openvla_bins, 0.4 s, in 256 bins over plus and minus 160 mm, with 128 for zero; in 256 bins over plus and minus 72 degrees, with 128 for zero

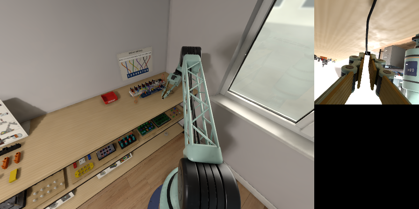R 68 -87 1080, -52 82 -25, 83 42 -36, 11. Base. Camera 752, 0 -73 -68

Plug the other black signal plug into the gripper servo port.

110 57 156 185 106 127 0 128 128 128
